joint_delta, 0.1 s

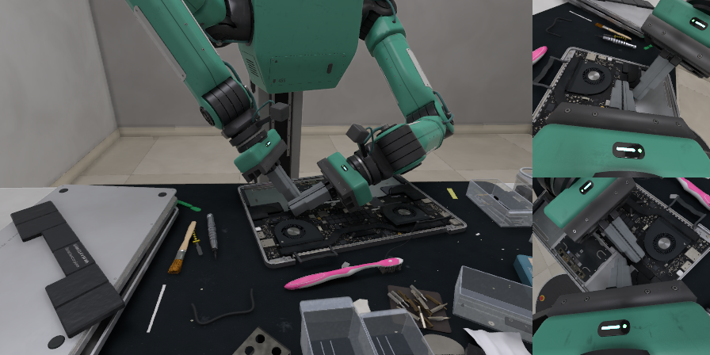R joints -52 143 15 120 -32 -5 -40, 551 -219 26, 39 48 -79, 75 -66 -3, 0. L joints 49 3 -57 75 -92 56 -46, 584 -222 22, -10 -88 -46, -99 7 9, 1. Torso joints 503. Camera 1037 -436 346, -84 29 -47, 32 95 0

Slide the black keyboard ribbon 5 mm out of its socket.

R495509496499504487502500 L500500500500501501500503
